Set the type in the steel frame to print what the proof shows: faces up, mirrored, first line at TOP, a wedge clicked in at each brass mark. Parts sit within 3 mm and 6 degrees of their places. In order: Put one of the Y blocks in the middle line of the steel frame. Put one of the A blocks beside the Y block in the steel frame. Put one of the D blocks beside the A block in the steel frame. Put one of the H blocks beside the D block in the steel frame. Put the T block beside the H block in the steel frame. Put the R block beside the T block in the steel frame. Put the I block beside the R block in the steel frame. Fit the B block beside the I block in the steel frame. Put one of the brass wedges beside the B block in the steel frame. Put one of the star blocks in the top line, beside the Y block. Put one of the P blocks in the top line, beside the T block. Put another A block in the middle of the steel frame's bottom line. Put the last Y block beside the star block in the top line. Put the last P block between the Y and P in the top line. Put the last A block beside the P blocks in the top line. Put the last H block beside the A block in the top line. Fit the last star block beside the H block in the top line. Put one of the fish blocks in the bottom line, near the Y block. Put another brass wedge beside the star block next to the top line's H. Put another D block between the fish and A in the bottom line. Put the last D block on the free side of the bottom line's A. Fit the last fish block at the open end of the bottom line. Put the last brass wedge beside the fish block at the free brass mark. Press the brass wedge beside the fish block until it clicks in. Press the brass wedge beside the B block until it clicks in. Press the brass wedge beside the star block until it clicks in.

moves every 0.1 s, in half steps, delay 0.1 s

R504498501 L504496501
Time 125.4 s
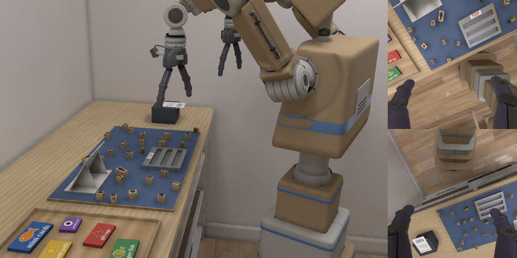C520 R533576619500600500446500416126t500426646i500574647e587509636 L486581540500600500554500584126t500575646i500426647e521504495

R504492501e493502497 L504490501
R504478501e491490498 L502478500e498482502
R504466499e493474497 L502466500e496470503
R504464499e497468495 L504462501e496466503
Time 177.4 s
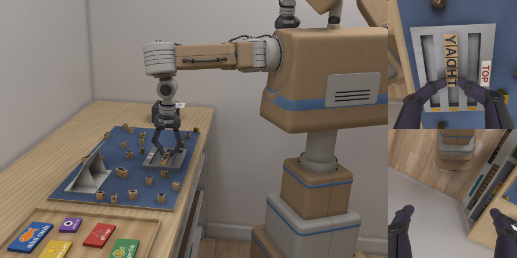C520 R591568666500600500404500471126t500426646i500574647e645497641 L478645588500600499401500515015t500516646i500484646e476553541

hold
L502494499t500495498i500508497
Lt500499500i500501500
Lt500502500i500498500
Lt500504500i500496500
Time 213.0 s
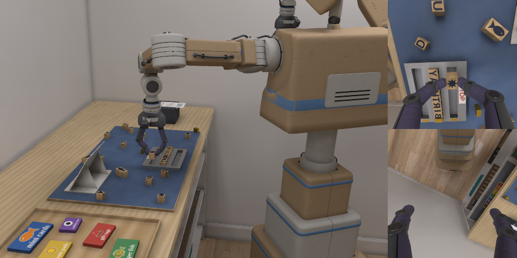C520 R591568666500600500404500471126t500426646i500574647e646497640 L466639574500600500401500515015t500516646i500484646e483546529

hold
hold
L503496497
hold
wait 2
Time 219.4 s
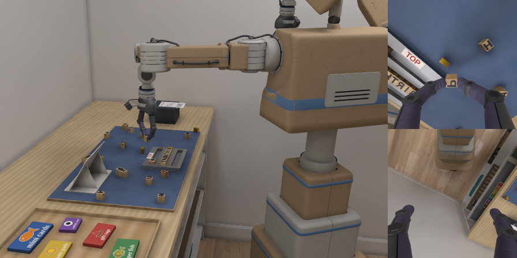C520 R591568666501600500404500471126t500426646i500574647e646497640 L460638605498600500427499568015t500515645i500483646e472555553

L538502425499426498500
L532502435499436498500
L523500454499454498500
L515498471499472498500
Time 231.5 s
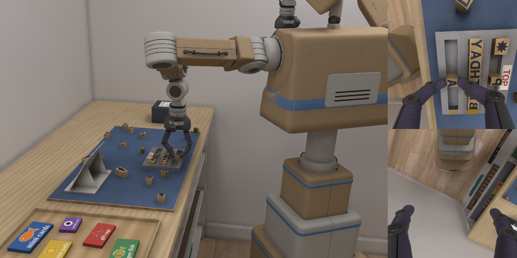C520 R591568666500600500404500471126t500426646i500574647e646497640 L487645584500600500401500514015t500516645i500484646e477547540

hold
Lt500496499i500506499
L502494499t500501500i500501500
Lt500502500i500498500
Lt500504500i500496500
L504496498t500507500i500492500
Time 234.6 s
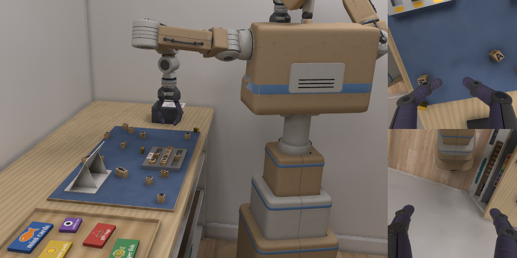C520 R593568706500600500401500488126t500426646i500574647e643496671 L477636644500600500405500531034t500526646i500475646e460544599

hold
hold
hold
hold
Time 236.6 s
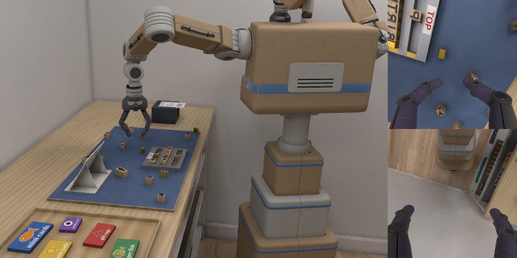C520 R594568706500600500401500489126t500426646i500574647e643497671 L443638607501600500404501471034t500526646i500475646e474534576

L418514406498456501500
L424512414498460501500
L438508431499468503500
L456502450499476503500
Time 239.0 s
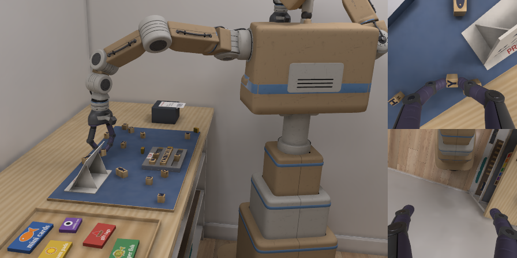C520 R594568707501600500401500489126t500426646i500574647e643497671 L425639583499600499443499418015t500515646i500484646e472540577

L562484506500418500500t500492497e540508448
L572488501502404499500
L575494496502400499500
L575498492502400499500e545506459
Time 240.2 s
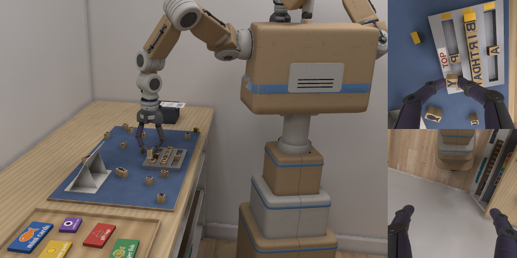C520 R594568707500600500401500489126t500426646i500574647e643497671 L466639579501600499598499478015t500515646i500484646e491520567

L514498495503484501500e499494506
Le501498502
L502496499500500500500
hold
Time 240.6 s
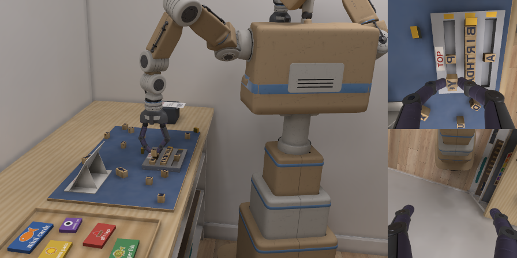C520 R594568706500600500401500489126t500426646i500574647e643497671 L467639579501600500599499485015t500515646i500484646e491519568

hold
hold
L501500497
L501504497500502500500e488502508
L502506499e484502511
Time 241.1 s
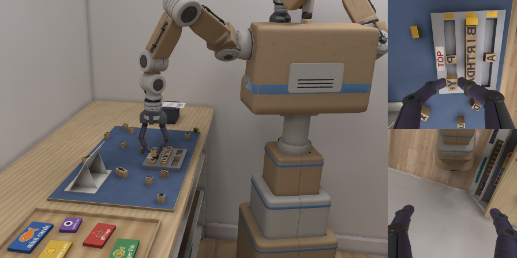C520 R594568706500600500401500489126t500426646i500574647e643497671 L467640579501600500599499485015t500515646i500484646e490519569

L502506499e484502511
L502506499e485504510
L502508499e485504510
L502508499e485506510
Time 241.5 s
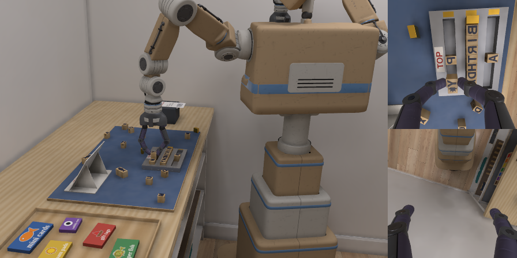C520 R594568706500600500401500489126t500426646i500574647e643497671 L467642579501600500599499484015t500515646i500484646e486519571

L502506499e485504510
L502506499e485504510
L502508499e485506510
L503508498e485506510
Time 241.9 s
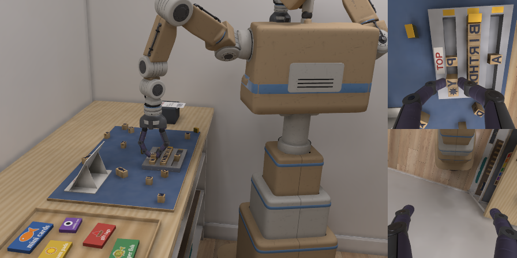C520 R594568706500600500401500489126t500426646i500574647e643497671 L467644579501600500599499484015t500515646i500484646e484520573

L502506499e486506512
L502502499e492504506
Le497502502
hold
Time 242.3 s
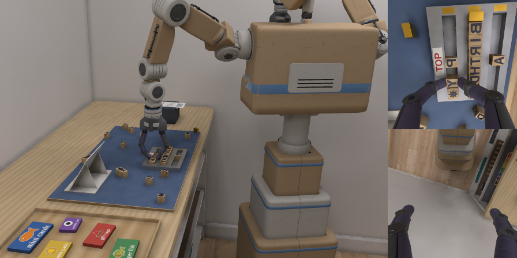C520 R594568706500600500401500489126t500426646i500574647e643497671 L467645579501600500599499484015t500515646i500484646e482520575

hold
Lt500494498i500508498
L502496499t500498499i500503499
Lt500501500i500499500
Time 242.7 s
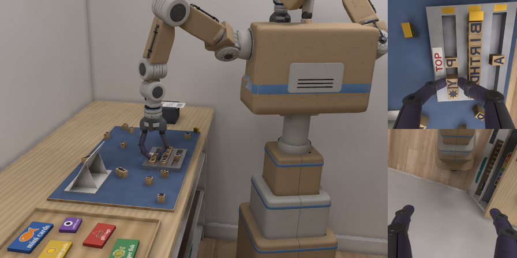C520 R594568706500600500401500489126t500426646i500574647e643497671 L467645579501600500599499484016t500516646i500483646e482520575

Lt500503500i500497500
L503496498t500505500i500495500
L503492498t500509500i500492500
L502482499i500494500e499484513
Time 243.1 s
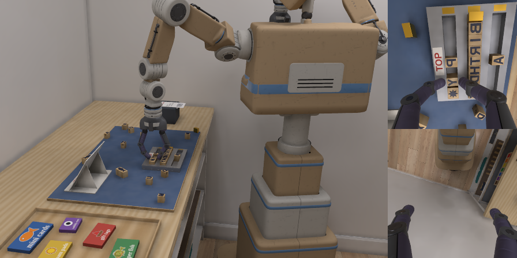C520 R594568706500600500401500489126t500426646i500574647e643497671 L467644579501600500599499484026t500521646i500479646e482520575

L500470500500502500500t500506500e497474527
L494468509500508500500e498474528
L483472521500518500500e495480525
L467480540500536500500t500499500e483490531
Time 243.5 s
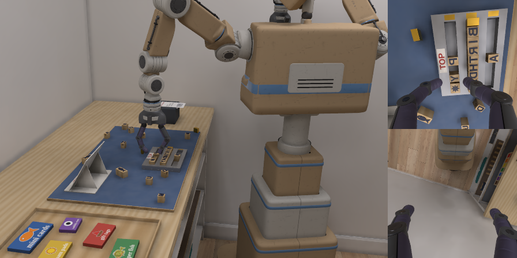C520 R594568707500600500401500489126t500426646i500574647e643497671 L465639581501600499597499477035t500527646i500475646e482514580

L448488558501552502500e470500540
L436494573501564502500
L427496585500574500500
L423500590500578500500
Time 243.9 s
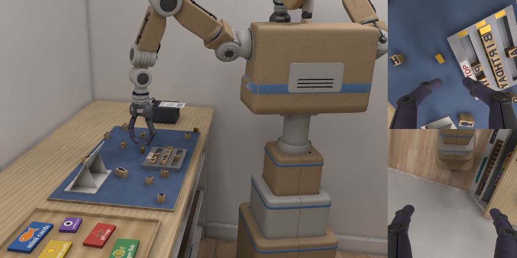C520 R594568707500600500401500489126t500426646i500574647e643497671 L451637597501600499576499435034t500525646i500475646e474515591

L423502590503576501500
L425506588503576501500
L423510590501578502500
L424512587502578503500
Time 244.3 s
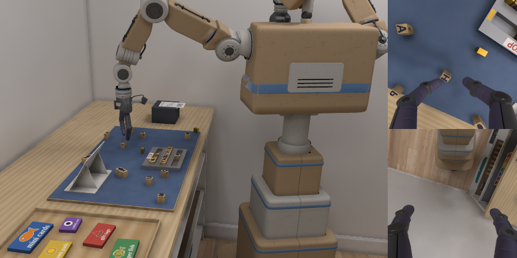C520 R594568706500600500401500489126t500426646i500574647e643497671 L433639617501600499526499403034t500525646i500475646e465523604

L427510585502574503500
L434506577501568502500
L444504566501558502500
L460502547501542502500
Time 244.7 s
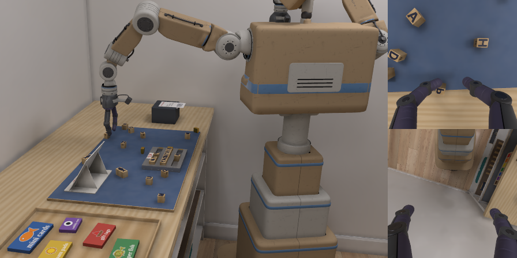C520 R594568707500600500401500489126t500426646i500574647e643497671 L417642636501600500471500404034t500525646i500475646e460534616

L477498526501526502500
L491496511
hold
hold
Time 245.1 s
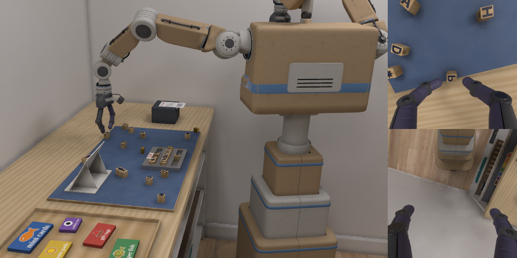C520 R594568706500600500401500489126t500426646i500574647e643497671 L415642639501600500464501407034t500525646i500475646e459538620

hold
L503508501499506503500t500496500i500504500
L504522499498510504500
L505520497t500496500i500504500
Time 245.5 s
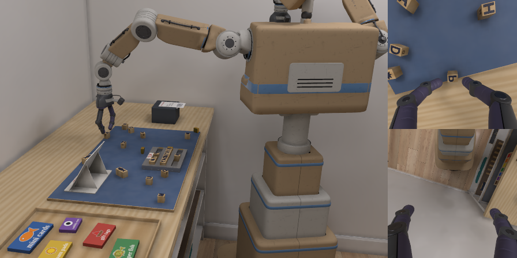C520 R594568707500600500401500489126t500426646i500574647e643497671 L415645639500600499460499408029t500523646i500477646e458539620

L503510498t500496500i500504500
Lt500496500i500504500
Lt500496500i500504500
Lt500496500i500504500
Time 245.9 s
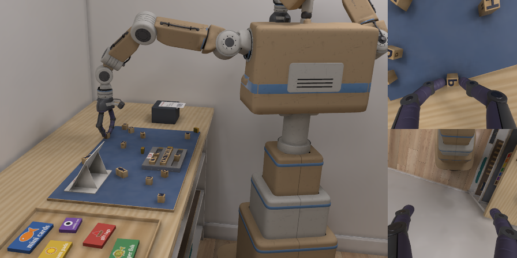C520 R594568707500600500401500489126t500426646i500574647e643497671 L415647639499600499460499408020t500518646i500481646e458541620

Lt500496500i500504500
L503486498t500501500i500501500
L505476497t500498499i500505498
L514466488500492500500t500494497i500510496
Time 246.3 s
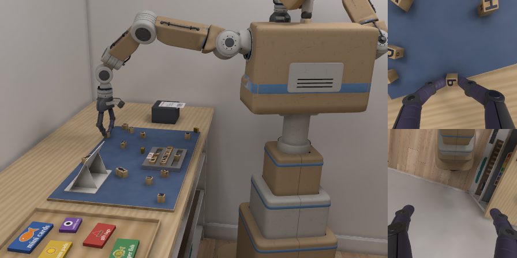C520 R594568707500600500401500489126t500426646i500574647e643497671 L415644639499600499461499408017t500517646i500483646e458539620

L523462477500482500500t500491496i500512495
L539466458500464500500i500511496
L555474440500446500500t500492497
L570482425500434500500
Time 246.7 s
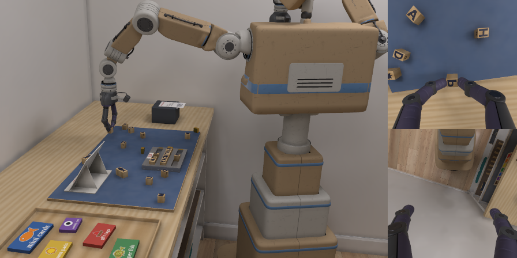C520 R594568706500600500401500489126t500426646i500574647e643497671 L424638629498600499492499400015t500516645i500484646e462528611

L578490416502426499500i500511496
L582496414502420499500
L582498414499420498500
L582498414499422498500
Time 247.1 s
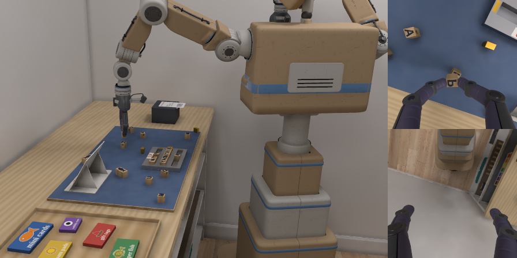C520 R594568706500600500401500489126t500426646i500574647e643497671 L440638612499600499543500410015t500516645i500484646e469520597

L582500414501420497500e535478452
L582500414501420497500
L580500415499422498500
L573500423500430500500
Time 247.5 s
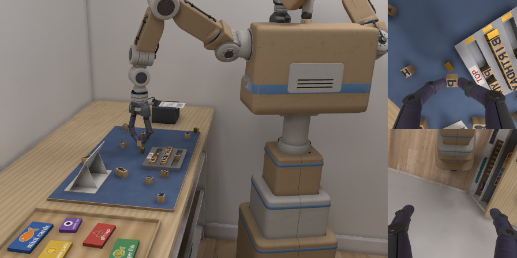C520 R594568706500600500401500489126t500426646i500574647e643497671 L457638594500600499587499451015t500516645i500484646e478516585

L562500435500440500500e529492468
L546498454499456498500e512492492
L527498472499474498500e497492509
L514498485e495496511
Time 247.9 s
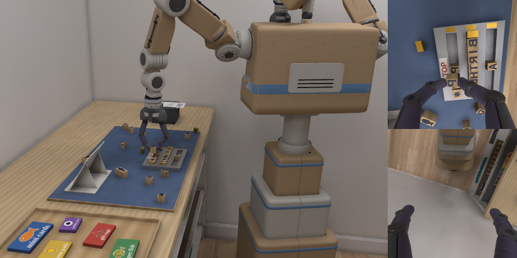C520 R594568707500600500401500489126t500426646i500574647e643497671 L468639583501600499599499485015t500516645i500484646e482514581

Le496500505
L502496499500500500500
hold
L502498499
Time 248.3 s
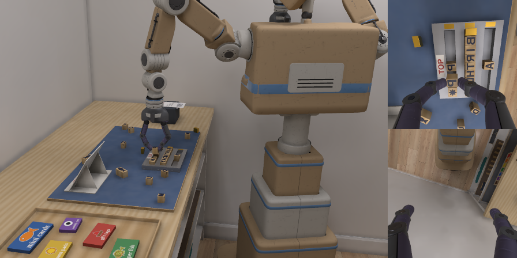C520 R594568706500600500401500489126t500426646i500574647e643497671 L468638583501600499599499485015t500516645i500484646e482513582

L502500499502500506500e498502501
L501502502502500510500e498500501
L503506501
L502508499e487510506
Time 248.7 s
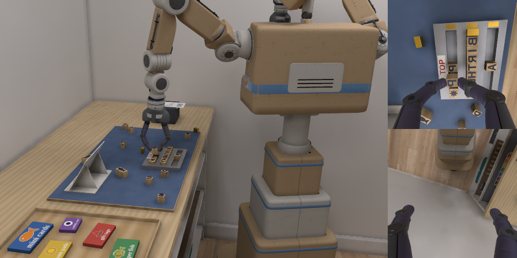C520 R594568706500600500401500489126t500426646i500574647e643497671 L468640583496600500599504485015t500516645i500484646e481514582

L501508497e487510506
L502506499e491510501
L502506499501500502500e493510500
L503508498e493510500
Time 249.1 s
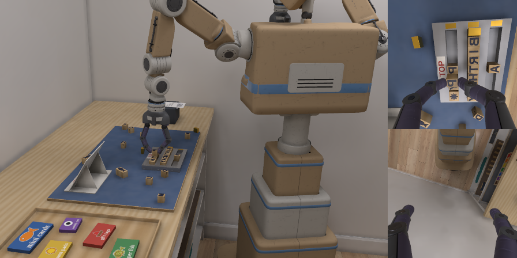C520 R594568706500600500401500489126t500426646i500574647e643497671 L467642583496600500599504485015t500516645i500484646e479516583

L503508498e493512497
L502506499
L502506499
L502508499
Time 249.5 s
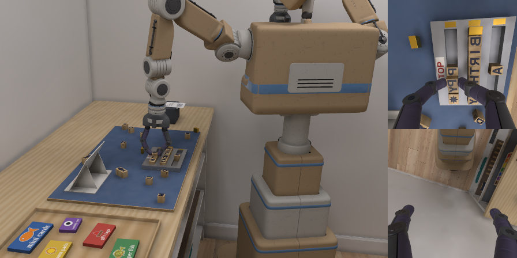C520 R594568706500600500401500489126t500426646i500574647e643497671 L468644583496600500599504485015t500516645i500484646e478518582

hold
hold
hold
L502496499t500496499i500506498
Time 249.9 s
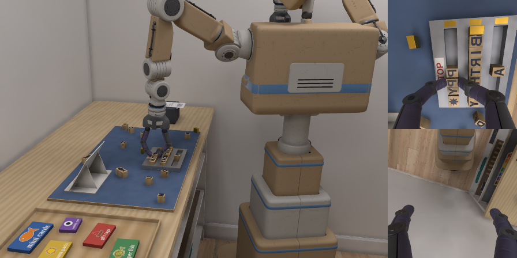C520 R594568706500600500401500489126t500426646i500574647e643497671 L468645583496600500599504485015t500516645i500484646e478518582

L502494499t500501500i500501500
Lt500502500i500498500
Lt500504500i500496500
Lt500506500i500493500
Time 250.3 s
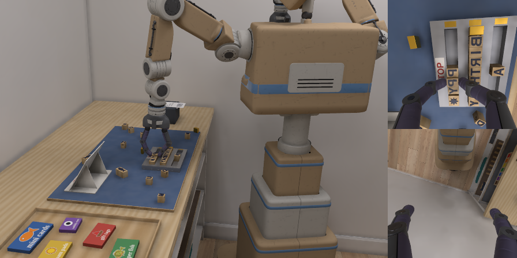C520 R594568706500600500401500489126t500426646i500574647e643497671 L467645583496600500599504485021t500519645i500482646e478518582

L503494498t500507500i500493500
L503482498
L503470501t500505501
L499468513500506500500
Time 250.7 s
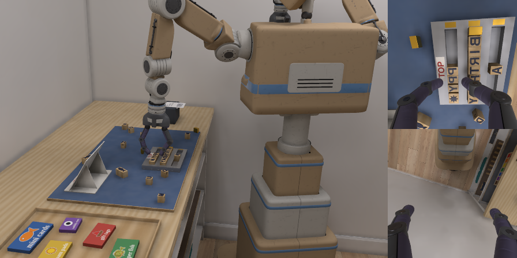C520 R594568706500600500401500489126t500426646i500574647e643497671 L467641583496600500599504485033t500525645i500476646e480515583

L493470529500516500500t500501501i500499501
L483480560499530498500
L474488589501542497500t500499500
L470496611501552497500
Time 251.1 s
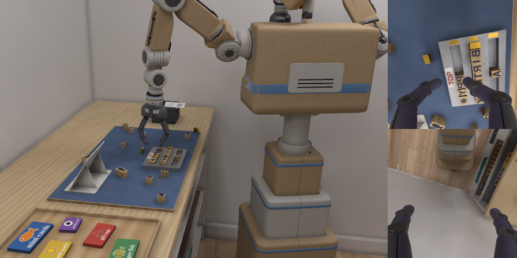C520 R594568706500600500401500489126t500426646i500574647e643497671 L464637596497600500593503464035t500526646i500475647e477512591

L466502626501560497500
L465510629499562498500
L464516630500562500500
L467516620502556499500
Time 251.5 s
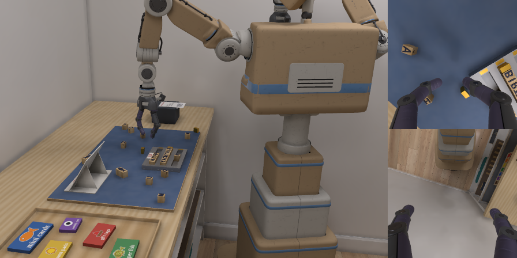C520 R594568707500600500401500489126t500426646i500574647e643497671 L456640624499600500567500426034t500526646i500475647e468518604

L473510599502546499500
L482504569500534500500
L490498541500520500500
L496496519501508502500
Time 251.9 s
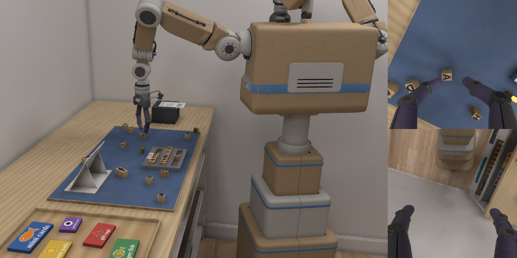C520 R594568707500600500401500489126t500426646i500574647e643497671 L451642641501600500545499411034t500526646i500475647e463525611

L501496504501502502500
hold
hold
L502514499t500495500i500506500
L501528497
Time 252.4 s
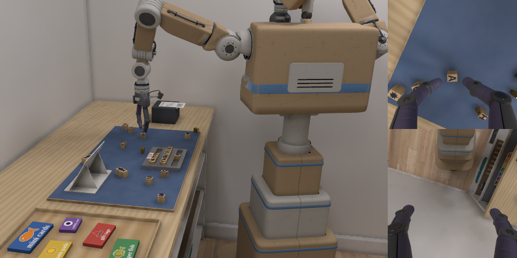C520 R594568706500600500401500489126t500426646i500574647e643497671 L451643642500600500544500410033t500525646i500475647e463527611

L501524497498500501500t500495500i500506500
L501512497t500495500i500506500
Lt500495500i500506500
L504498499t500495500i500506500
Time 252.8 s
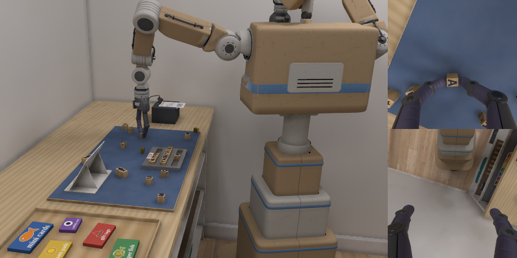C520 R594568707500600500401500489126t500426646i500574647e643497671 L450647641500600499544499410019t500518646i500483647e461530612

Lt500497500i500503500
L502496499t500497499i500506498
L502488499t500494497i500511495
L503478498t500491496i500515494
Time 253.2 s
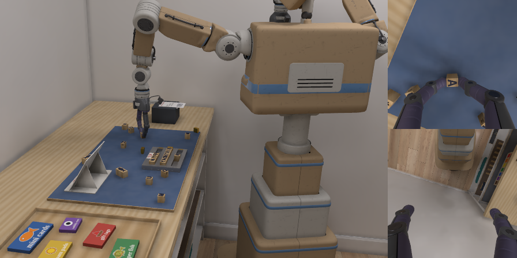C520 R594568707500600500401500489126t500426646i500574647e643497671 L450647642500600499544499410017t500517647i500484647e461530612

L506468491501510502500i500513494
L508462480501522502500t500490497i500513495
L514466461500544500500
L520474447499564498500
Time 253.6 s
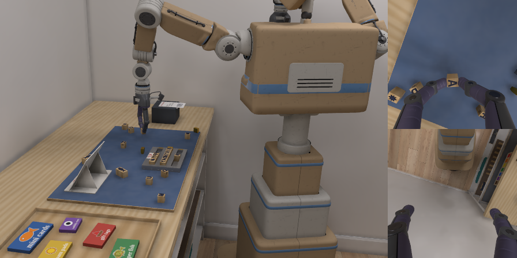C520 R594568707500600500401500489126t500426646i500574647e643497671 L452640639499600500532500405015t500516646i500485647e465522610

L526484436500578500500
L529490426500590500500
L530494423499594498500
L529496422499596498500
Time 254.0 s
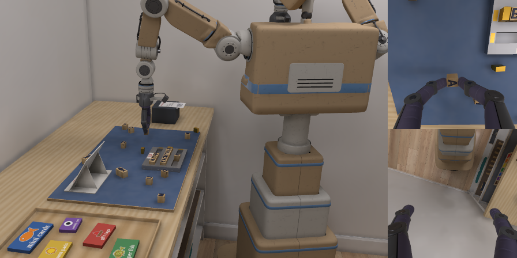C520 R594568706500600500401500489126t500426646i500574647e643497671 L457638624499600500471500404015t500516646i500485647e470514606

L530500423502594499500
L530502423500594500500
L528500425500594500500
L530500423499596498500
